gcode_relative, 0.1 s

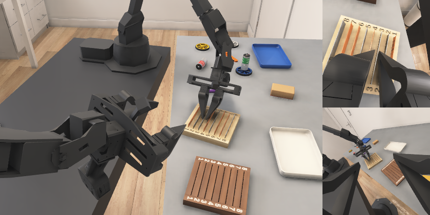R 311 -95 250, 50 81 -31, 82 -56 -13, 66. L 362 205 32, -13 -60 -79, -98 21 -1, 8. Camera 394 -475 568, -18 78 -60, 97 23 0

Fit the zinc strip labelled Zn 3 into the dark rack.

T2 G91 G1 X-0.5 Y0.2 Z-0.2 A0.1 B0.2 C0.0 S0.0
